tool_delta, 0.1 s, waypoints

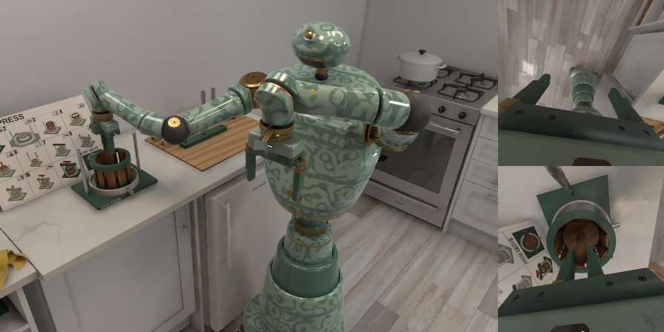R -482 736 1305, 0 100 0, 73 0 -68, 21. L 63 515 769, 0 100 0, -79 0 61, 110. Base. Camera 894, 1 52 85, 100 -2 0

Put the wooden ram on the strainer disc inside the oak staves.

R500500519500500500479 L500500499 B500500500
